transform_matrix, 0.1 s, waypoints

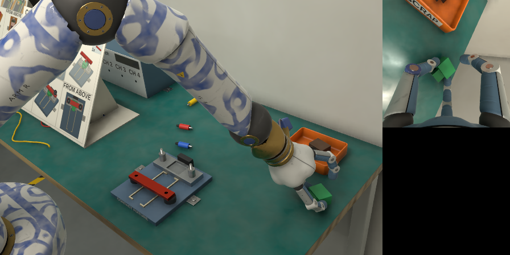R 612 -318 32, 51 -26 -82, -3 -96 28, 48, tips 0 -24 150, 34 19 147, -28 20 149. Base. Camera 8 -615 651, 57 60 -57, 67 -73 -11
matrix: 0.860 -0.027 0.509 0.612 0.123 -0.958 -0.258 -0.318 0.495 0.285 -0.821 0.032; gripper: 0.048; thumb: 0.000 -0.024 0.150; index: 0.034 0.019 0.147; middle: -0.028 0.020 0.149
base: 0.000 0.000 0.000

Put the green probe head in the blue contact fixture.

matrix: 0.860 -0.027 0.510 0.605 0.123 -0.958 -0.259 -0.309 0.495 0.285 -0.821 0.065; gripper: 0.034; thumb: 0.000 -0.017 0.148; index: 0.034 0.020 0.147; middle: -0.022 0.012 0.147
